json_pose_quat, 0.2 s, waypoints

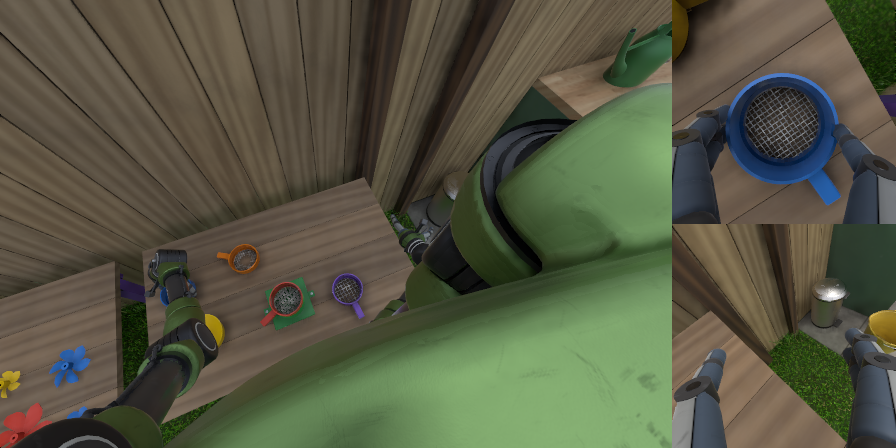R 317 -483 125, 55 -59 -60, -78 -62 -10, 126, tips 0 -75 146, 12 74 147, -12 74 147. L 541 388 33, -22 22 -95, 71 70 0, 109, tips 0 63 146, 12 -63 147, -12 -63 147. Base. Camera 87 -30 987, 39 -22 -90, -49 -87 0
{"right": {"position": [0.317, -0.483, 0.125], "rotation": [0.155, 0.796, -0.406, 0.422], "gripper": 0.126, "thumb": [0.000, -0.075, 0.146], "index": [0.012, 0.074, 0.147], "middle": [-0.012, 0.074, 0.147]}, "left": {"position": [0.541, 0.388, 0.033], "rotation": [0.145, -0.380, -0.911, -0.061], "gripper": 0.109, "thumb": [0.000, 0.063, 0.146], "index": [0.012, -0.063, 0.147], "middle": [-0.012, -0.063, 0.147]}, "base": [0.000, 0.000, 0.000]}

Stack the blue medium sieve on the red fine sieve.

{"right": {"rotation": [0.155, 0.795, -0.406, 0.422]}, "left": {"position": [0.540, 0.387, 0.043], "gripper": 0.093, "thumb": [0.000, 0.056, 0.147], "index": [0.012, -0.056, 0.148], "middle": [-0.012, -0.056, 0.148]}}
